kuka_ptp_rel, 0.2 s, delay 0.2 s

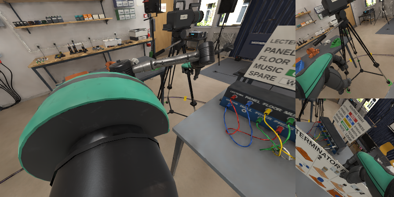R joints 140 45 -124 69 -45 71 153, 574 -256 356, -7 0 -100, 72 69 -5, 0, tips 15 39 125, 21 52 126, 3 50 123, -13 48 122, -27 49 108. L joints 51 80 -38 116 36 -102 106, 479 481 201, 30 14 -94, -16 -97 -19, 30, tips 15 -24 125, 24 -69 125, 6 -70 125, -10 -40 66, -21 -39 60. Torso joints 274. Base. Head 69 37. Camera 72 81 479, 23 74 -63, 93 -36 -9

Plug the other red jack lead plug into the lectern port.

R: PTP_REL {A1 -0.24, A2 -0.18, A3 0.03, A4 -0.39, A5 0.10, A6 0.05, A7 -0.19}
L: PTP_REL {A1 0.11, A2 -0.33, A3 -0.06, A4 -0.22, A5 -0.22, A6 -0.12, A7 -0.17}
L: GRIP(30.3)
SET_base({forward -14.4, left 39.0, turn_left -0.91})
